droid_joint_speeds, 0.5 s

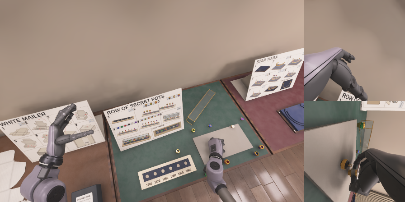R joints -29 13 84 -76 -40 46, 279 -467 26, 0 -83 -55, 100 0 0, 8, tips 14 28 108, 22 60 110, 5 44 65, -12 41 58, -27 39 53. L joints -10 14 135 49 -34 46, 482 169 407, 43 -90 -13, -88 -38 -28, 96, tips 15 12 123, 26 -105 124, 5 -106 125, -16 -106 122, -40 -102 103. Torso joints 581. Base. Head -17 60. Camera 223 -20 877, 47 -15 -87, -30 -96 0

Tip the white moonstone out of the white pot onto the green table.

[-0.07, 0.03, 0.31, 0.34, -0.08, -0.31, 1.00, 0.000, 0.000, 0.000, 0.000, 0.000, 0.000, 0.000, 0.002, -0.007, 0.000, 0.002, -0.003, 0.000, 0.002, -0.004, 0.00, 0.00, 0.00, 0.00, 0.00, 0.00, 0.00, 0.000, 0.000, 0.000, 0.000, 0.000, 0.000, 0.000, 0.000, 0.000, 0.000, 0.000, 0.000, 0.000, 0.000, 0.000, 0.000, 0.000, 0.000, 0.000, 0.00, 0.00]
